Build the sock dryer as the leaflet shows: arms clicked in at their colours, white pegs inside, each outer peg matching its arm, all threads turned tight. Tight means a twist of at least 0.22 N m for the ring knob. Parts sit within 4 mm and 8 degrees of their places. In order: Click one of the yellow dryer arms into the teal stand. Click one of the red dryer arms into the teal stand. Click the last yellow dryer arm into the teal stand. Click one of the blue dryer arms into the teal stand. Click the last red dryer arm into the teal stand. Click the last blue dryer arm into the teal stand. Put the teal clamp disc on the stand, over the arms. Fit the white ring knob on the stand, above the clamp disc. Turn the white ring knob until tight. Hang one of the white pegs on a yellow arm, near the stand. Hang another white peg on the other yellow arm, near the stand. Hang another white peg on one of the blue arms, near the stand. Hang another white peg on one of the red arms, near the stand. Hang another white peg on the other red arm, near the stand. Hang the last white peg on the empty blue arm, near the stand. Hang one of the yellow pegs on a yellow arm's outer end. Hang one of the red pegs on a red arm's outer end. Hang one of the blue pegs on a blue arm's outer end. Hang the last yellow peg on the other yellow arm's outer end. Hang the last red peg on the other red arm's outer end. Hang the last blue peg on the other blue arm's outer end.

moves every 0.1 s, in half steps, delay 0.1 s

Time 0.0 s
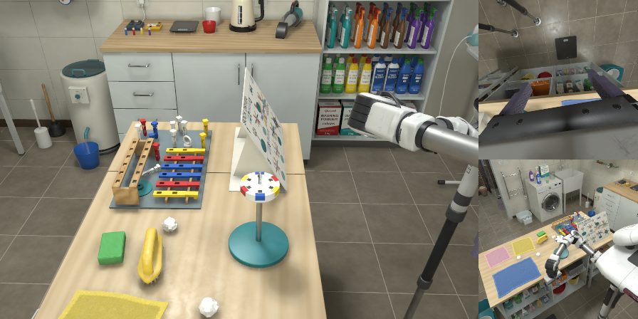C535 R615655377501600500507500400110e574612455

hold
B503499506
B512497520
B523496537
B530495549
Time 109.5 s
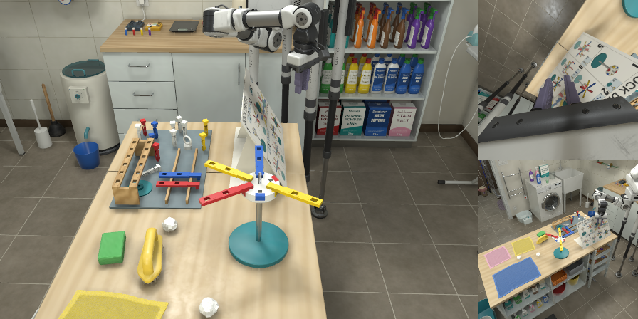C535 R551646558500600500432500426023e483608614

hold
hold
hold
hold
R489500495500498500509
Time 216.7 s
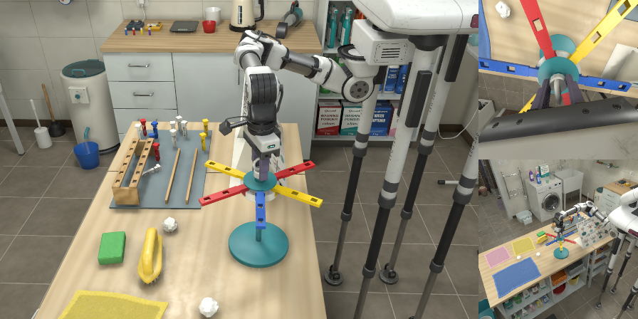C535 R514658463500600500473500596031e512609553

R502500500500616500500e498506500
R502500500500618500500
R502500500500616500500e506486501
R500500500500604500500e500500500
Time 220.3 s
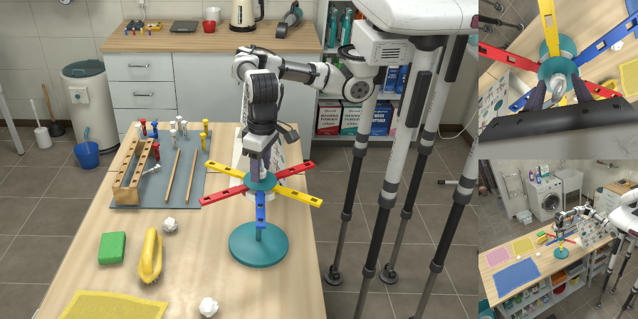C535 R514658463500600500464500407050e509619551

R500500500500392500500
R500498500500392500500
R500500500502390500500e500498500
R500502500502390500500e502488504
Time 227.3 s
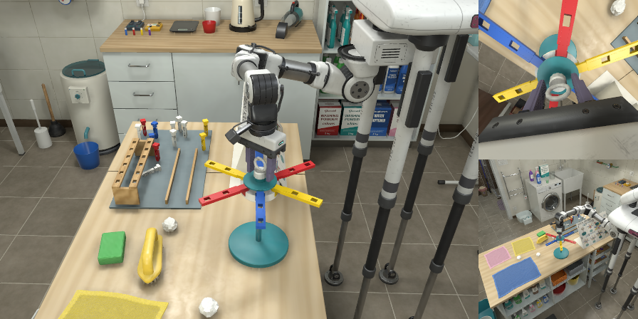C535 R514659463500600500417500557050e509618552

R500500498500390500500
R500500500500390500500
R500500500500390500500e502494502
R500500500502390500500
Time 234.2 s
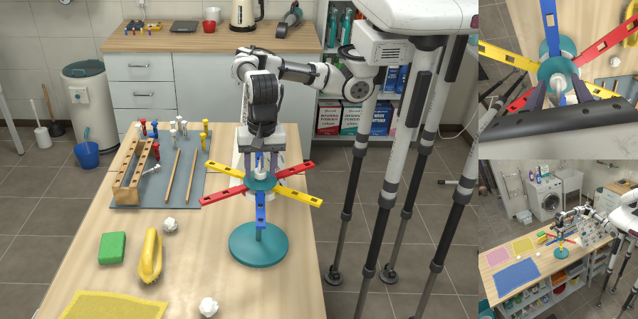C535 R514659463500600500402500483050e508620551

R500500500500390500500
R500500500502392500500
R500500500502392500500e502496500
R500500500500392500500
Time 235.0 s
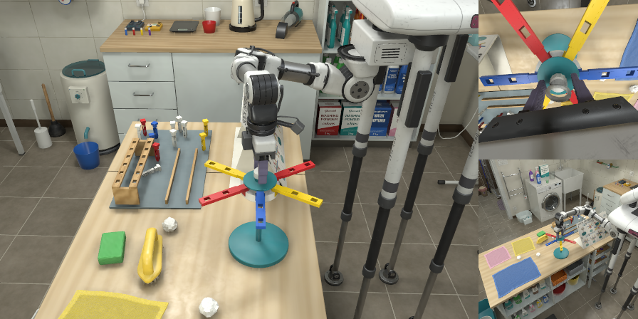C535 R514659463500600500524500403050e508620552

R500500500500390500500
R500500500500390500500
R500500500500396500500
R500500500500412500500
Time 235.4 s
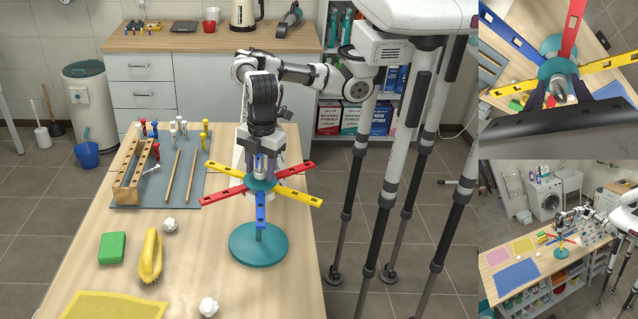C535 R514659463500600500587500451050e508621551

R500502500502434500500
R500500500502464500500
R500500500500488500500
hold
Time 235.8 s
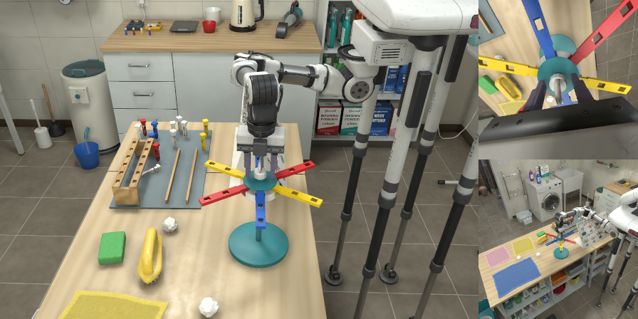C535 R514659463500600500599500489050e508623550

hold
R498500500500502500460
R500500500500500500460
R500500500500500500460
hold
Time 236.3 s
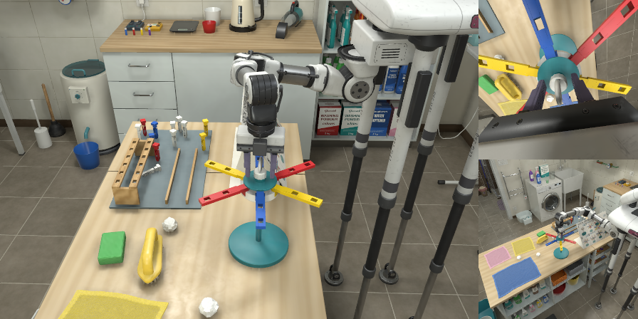C535 R514659463500600500599500489050e508624551

R500500500500500500460
R500500500500500500467
R500500500500504500500
R500500500500526500500e507466507
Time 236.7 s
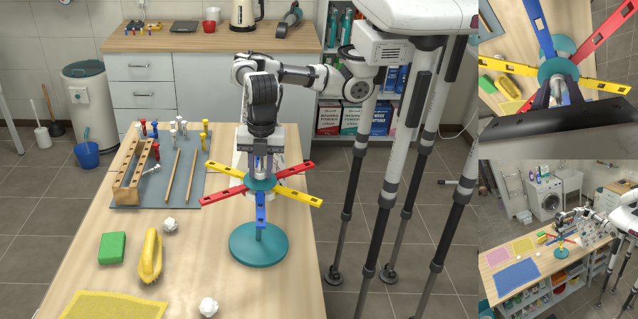C535 R514659463500600500599500489031e508624551

R500500500500552500500
R500500500500582500500
R500500500500602500500
R500500500500610500500
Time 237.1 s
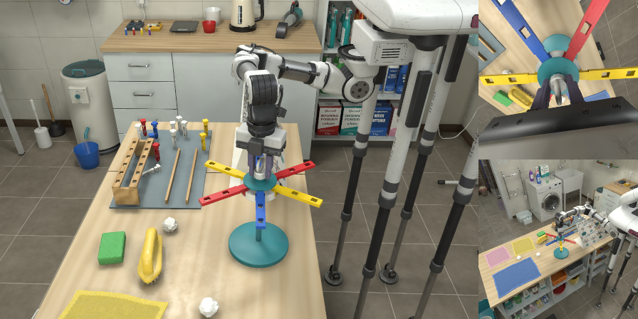C535 R514659463500600500589500454031e509618552

R500500500500614500500
R500500500500614500500
R500500500500612500500
R498500500500612502500
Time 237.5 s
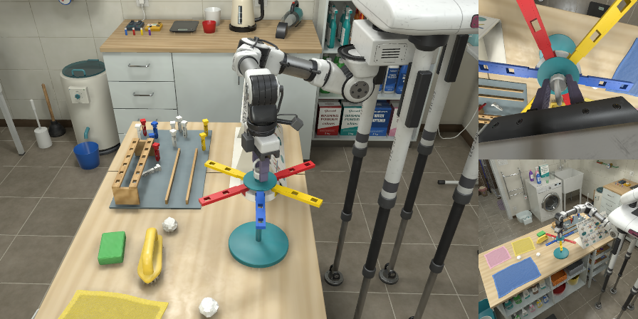C535 R514659463500600500525500403031e510613553

R498500500500614502500
R498500500498614502500e504488504
R500500500498612500500e496508500
R500500500498612500500e496510500
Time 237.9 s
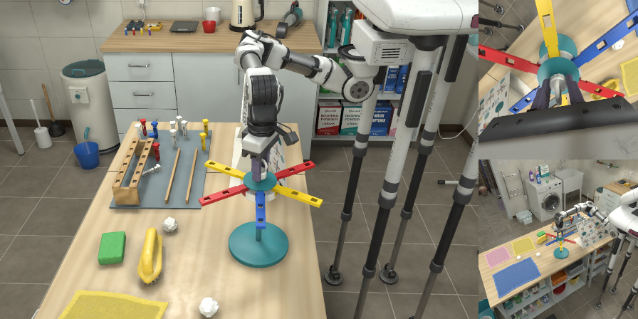C535 R514659463500600500444500417031e512609553

R500500500498614502500
R500500502498614502500e498502502
R500500502498612502500
R500500502500612502500e500500500
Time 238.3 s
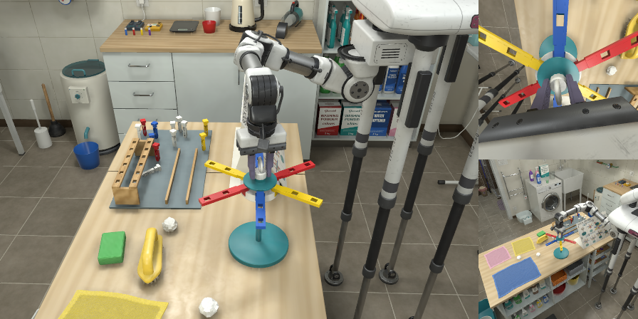C535 R514659463500600500403500477031e512610553

R500500502500614500500e498506498
R500500502500614500500
R500500502500612500500e500502500
R500500502500612500500e498504500
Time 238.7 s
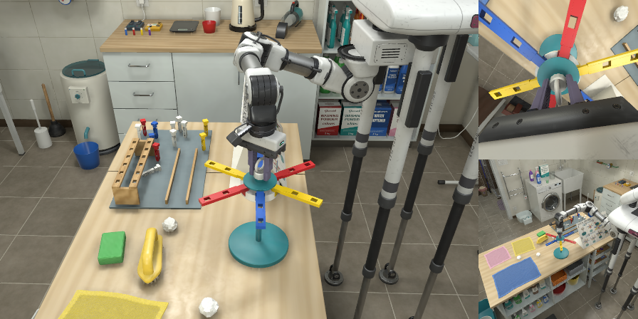C535 R514659463500600500425500566031e512609553

R500500502500614500500e500498500
R500500502500614500500e498504500
R500500500500610500500
R500500500500592500500e504492502
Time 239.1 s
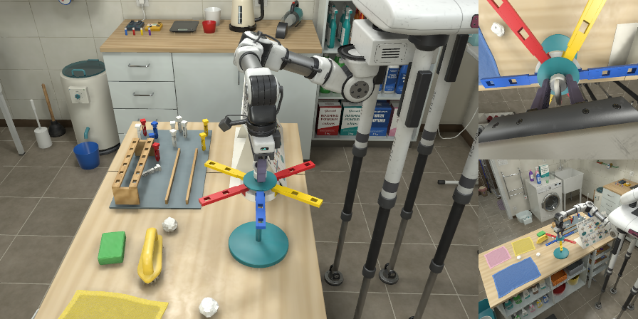C535 R514659463500600500500500600031e511610553

R500500500500570502500e496510500
R500500500500540502500
hold
hold
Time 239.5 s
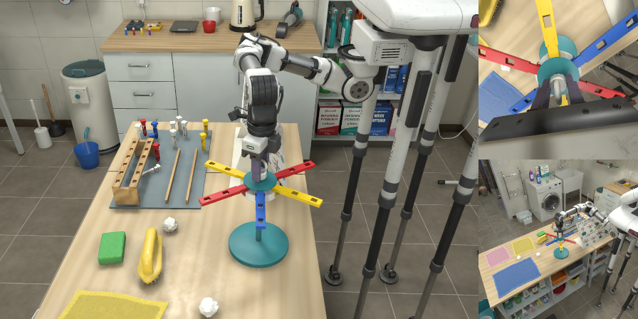C535 R514659463500600501549499587031e511610553

R500500500498504500519
hold
hold
R500498500500502500500
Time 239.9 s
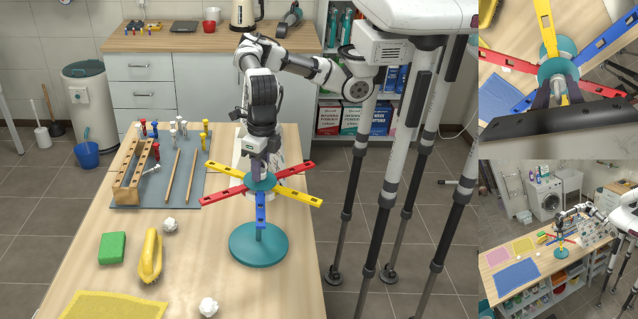C535 R514659463500600500550500586036e511610553

R500498500
hold
hold
R500490500
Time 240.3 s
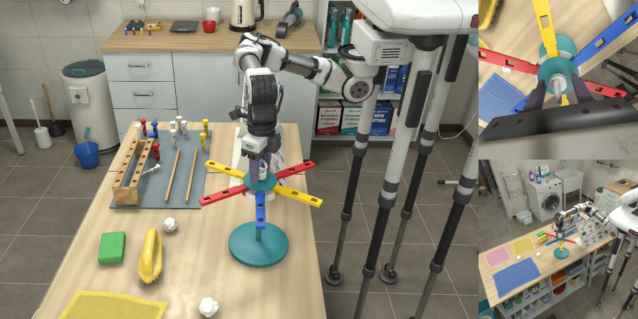C535 R514659463500600500551500586050e511610553

R500474500
R502448500
R502426500e513476493
R500416500
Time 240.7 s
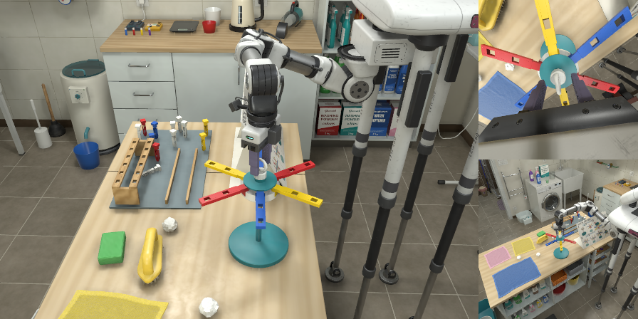C535 R514653463500600500551500586050e512608553

R500422500
R500440500
R500464500
R500484500
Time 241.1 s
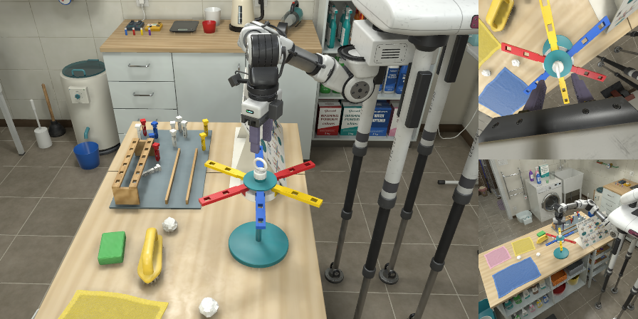C535 R514636463500600500551500586050e516601551

hold
hold
B500499499
B500494493
B499486481
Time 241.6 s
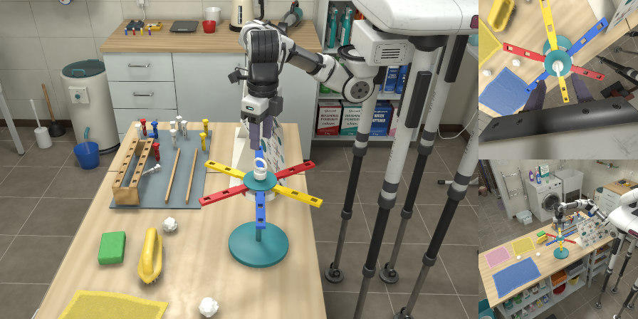C535 R513635464500600500551500586050e517601550

B498477469
B498470460
B498467456
B498467457
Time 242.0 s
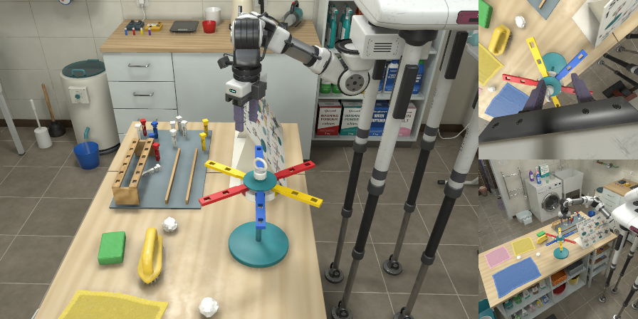C535 R504635489500600500559500580050e516601571

B498471462
B498479472
B499489484
hold
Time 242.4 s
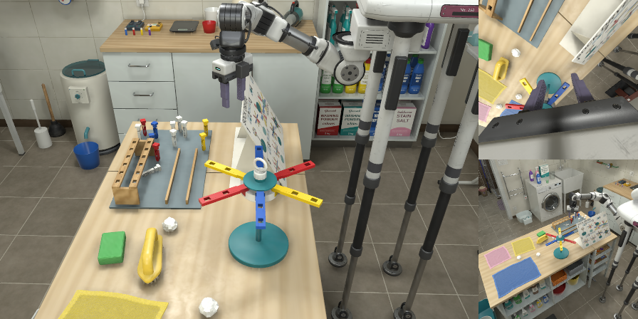C535 R497634517500600500567500574050e517601599

hold
hold
hold
hold
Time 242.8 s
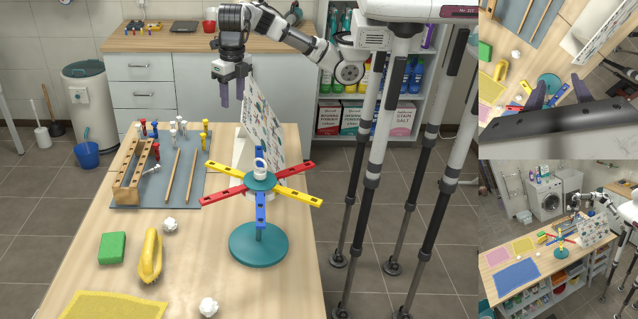C535 R497635516500600500567500574050e517601601

R500500500
hold
hold
R495504509500500500483
R488510521500502500500
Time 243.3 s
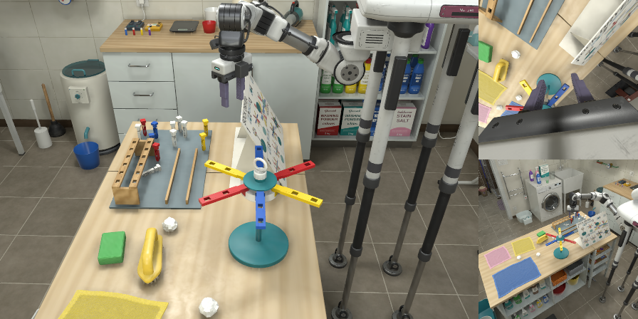C535 R496635517500600500567500574050e517601601

R478522541
R468532560500504500500
R460540575500506500500
R456544581500506500500
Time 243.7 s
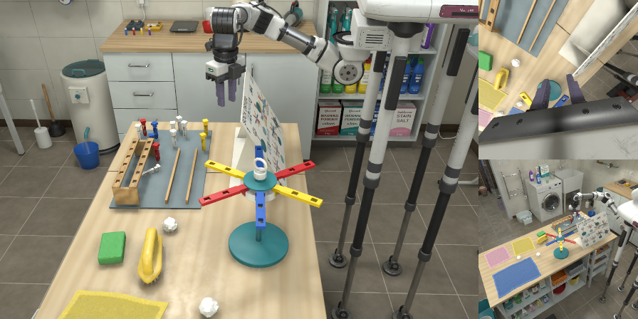C535 R491640527500600500569500572033e516603609

R455546585500506500500
R453548586500506500500
R455548585
R455546585500504500500
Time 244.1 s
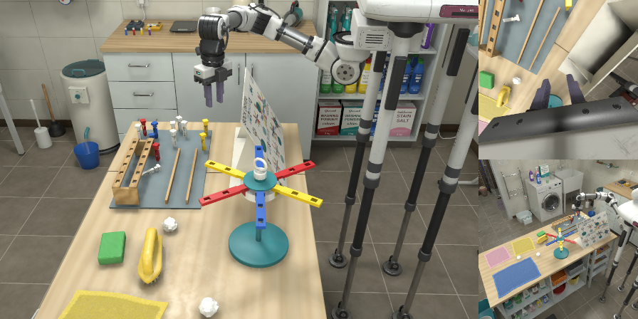C535 R481650545500600500572500569033e517608625

R455546585500506500500
R453546586502506500500e510534553
R455548585502506500500
R455548583500506500500
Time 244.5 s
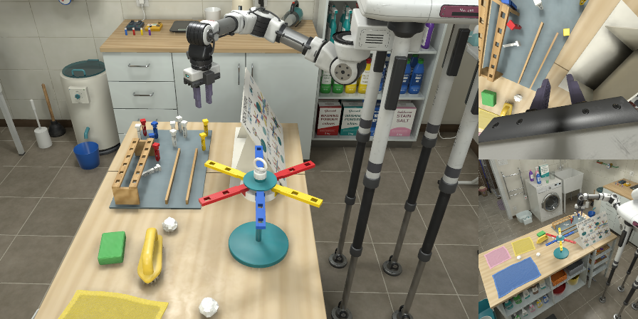C535 R471661564500600500575500566033e519615638

R455546585500506500500
R455546585500506500500
R455546585500506500500
R455546585500506500500
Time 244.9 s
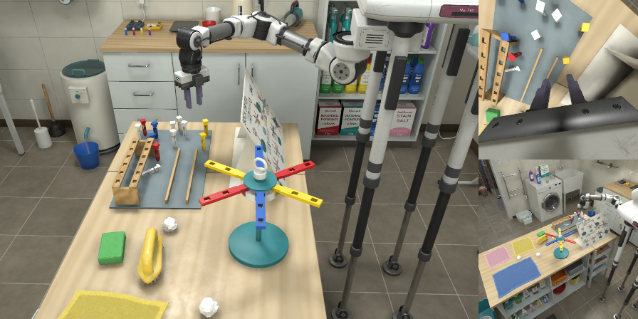C535 R461671582501600499578500563033e522621647

R455546585502506502500
R455548583500506502500
R455546583500506500500
R455546585500506500500
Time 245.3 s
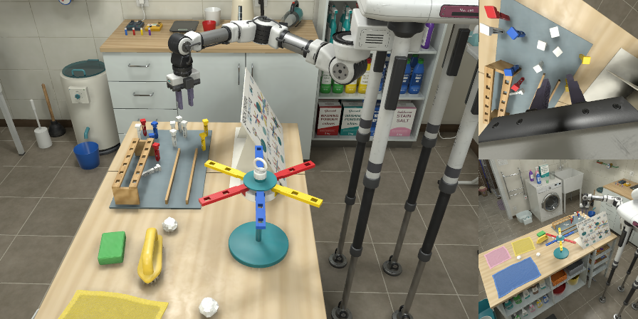C535 R451681600500600499581500559033e524627653

R460546575
R466544562500504502500
R480536538
R492528515
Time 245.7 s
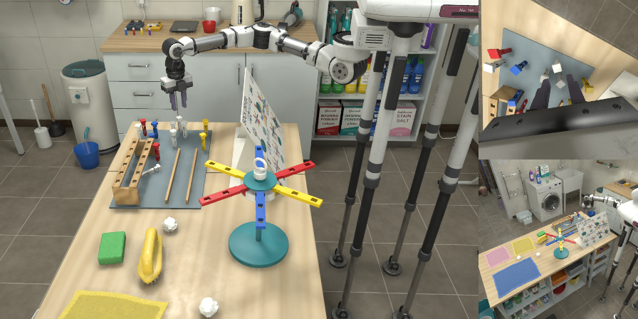C535 R443691616500600499583500556033e525633655

R498514502502500500500
hold
hold
hold
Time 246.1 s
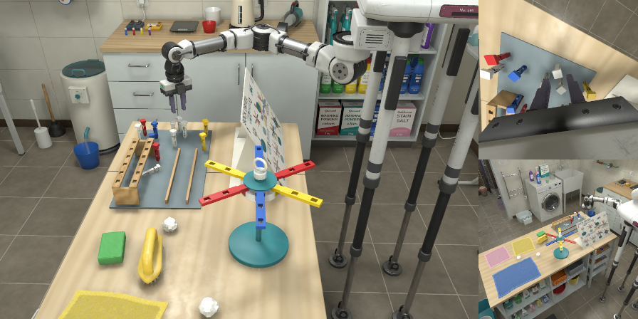C535 R442694616500600500583500556033e524634655

R500510500500498500500
R498522500500494500500
R498530500500494500500
R498532498500496500500
R500528498
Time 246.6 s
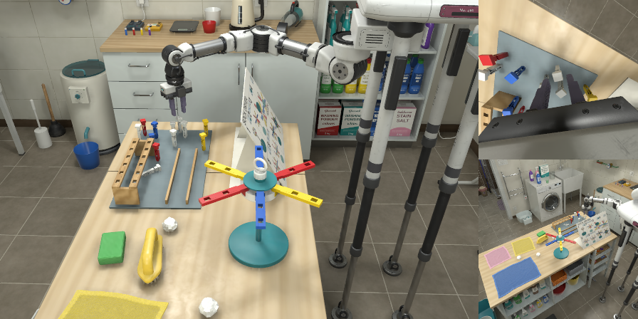C535 R442698617500600500581500559033e524636655

R500522500
R500512502
R500504500
hold
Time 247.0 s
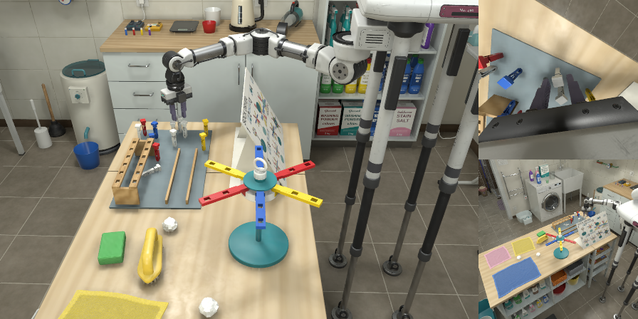C535 R442702616500600500580500560033e524639655

R500500500500500500467
hold
hold
hold
hold
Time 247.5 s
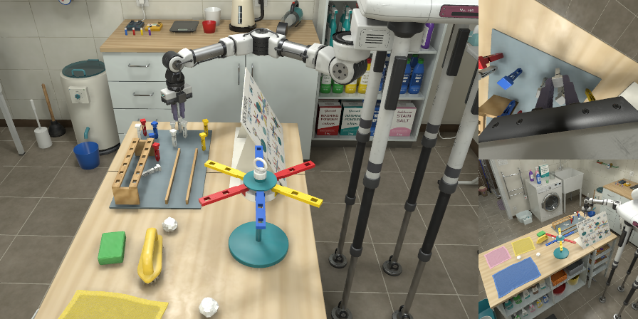C535 R442702617500600500580500560019e524639655

hold
R500494500
R500480500
R500458498
R500430498
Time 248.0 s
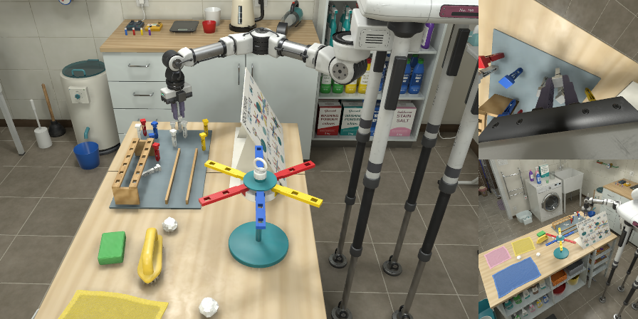C535 R442700616500600500580500560019e524638655

R507412489
R517404474500498500500
R531412452
R541428431500498500500e503468494
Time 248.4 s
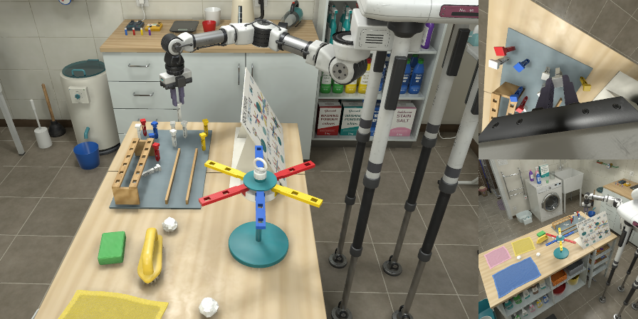C535 R444683614500600500580500560019e525629654

R548444418500496500500
R551450416500496498500
R553450414498496498500
R551448414498496500500
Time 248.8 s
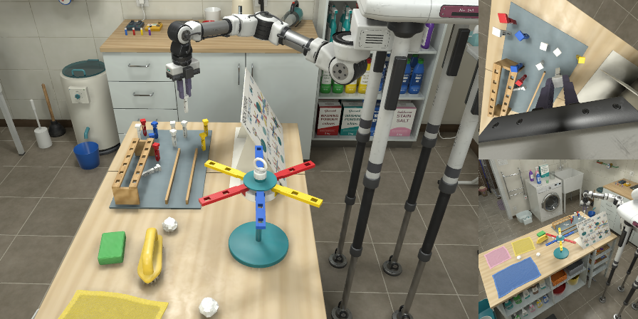C535 R454669597500600501579500562019e525622652

R551448416500496500500
R551450414500496498500
R551450414
R551450414500496500500
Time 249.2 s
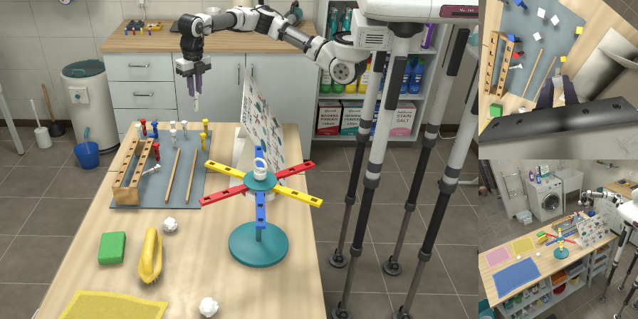C535 R465658579500600500577500564019e524615646

R551448416500496500500
R553448414
R551450414500496500500
R551450414
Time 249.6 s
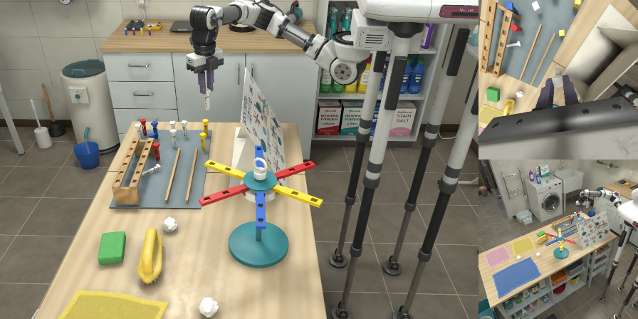C535 R477647560500600500575500566019e522607636

R551450416498496498500
R551450416498496498500e493476436
R551448414500496500500e495476430
R553450414500496500500
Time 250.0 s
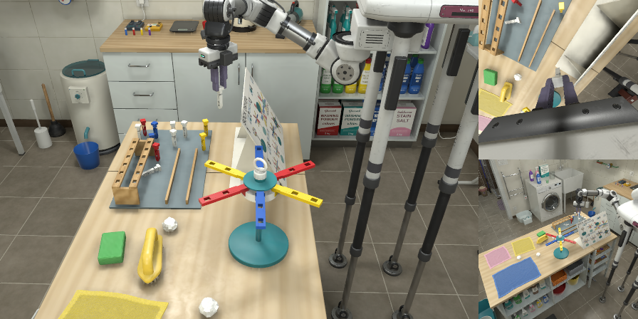C535 R488636542500600500573500568019e520600623

R553450414500496500500e498484422
R551450416e495496416
R549450416500496500500e503490415
R551450414e515478414
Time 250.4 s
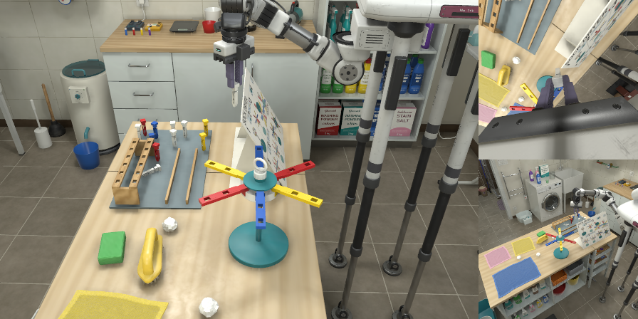C535 R499625523500600500572500570019e520597606

R552452418498496500500e521476413
R546454425
R536466442500498500500
R524478461500498500500
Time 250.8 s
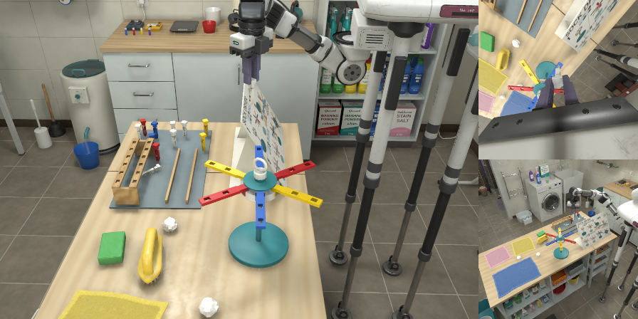C535 R510614506500600500570500572019e524592587

R512490479e505502475
R503496494
R500500500
hold
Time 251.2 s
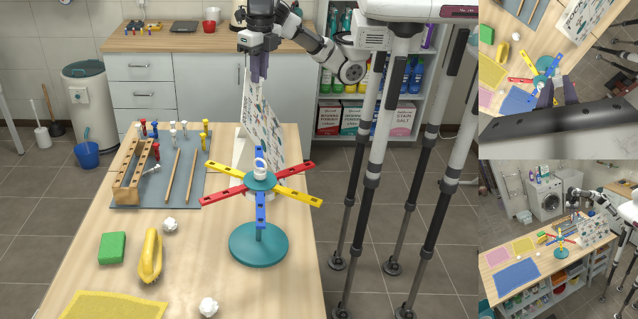C535 R514611500500600500569500572019e526592580

hold
B500503503
B500510513
B500519527
B500527539
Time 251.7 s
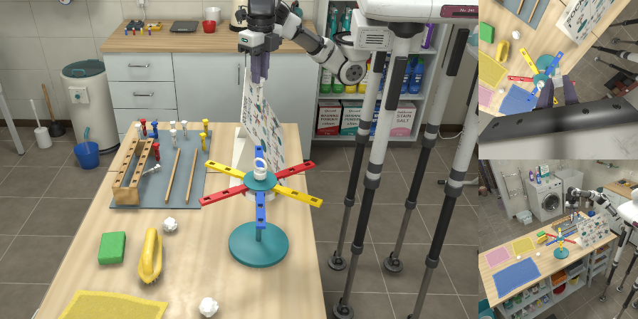C535 R515611497500600499568500573019e526592577

B500532545
B500533547
B500531543
B500525535
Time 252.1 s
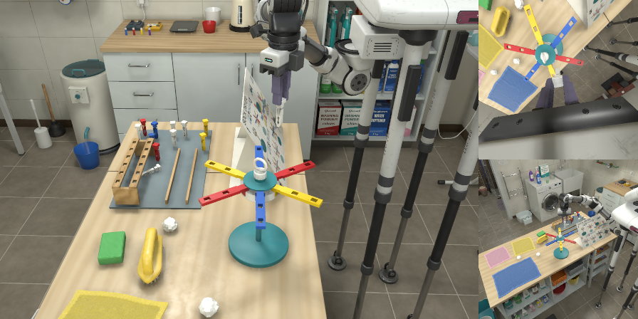C535 R526611466500600500558500582019e527592548

B500517523
B499507510
hold
hold
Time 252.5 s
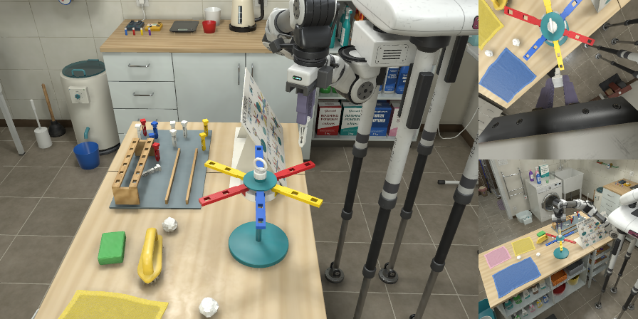C535 R536611448500600501552499586019e530591530

hold
hold
hold
hold
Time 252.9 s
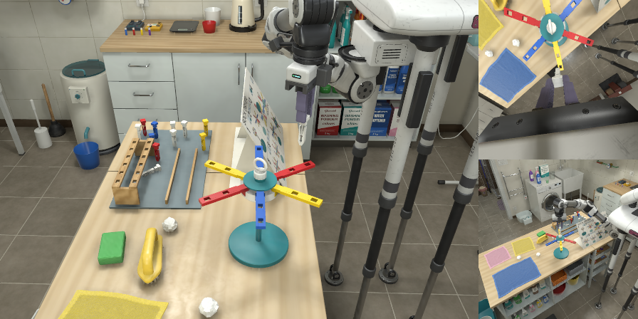C535 R535611449500600500552500586019e530592531

R500508502
R500522500
R498546500
R496568502
